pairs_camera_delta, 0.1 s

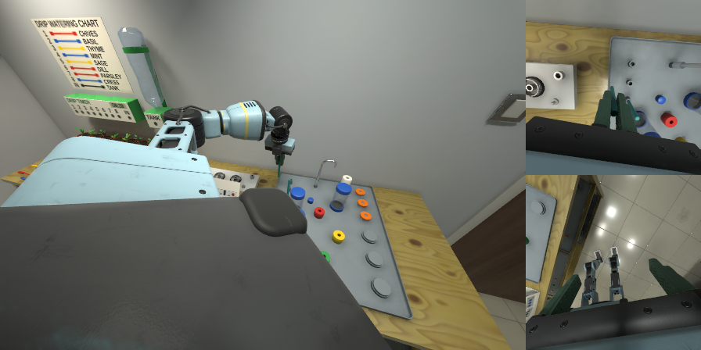R 292 289 57, 0 77 64, 41 58 -71, 110. L 74 -57 768, 7 66 75, 91 26 -32, 9. Base. Head 66 39. Camera 608, 0 -77 -63

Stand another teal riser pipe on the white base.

L: position x=-51 y=-9 z=+7 rotation rx=+0.0 ry=-4.6 rz=-3.8 grip=-3 | base forward=+0 left=+0 turn_left=+0.0
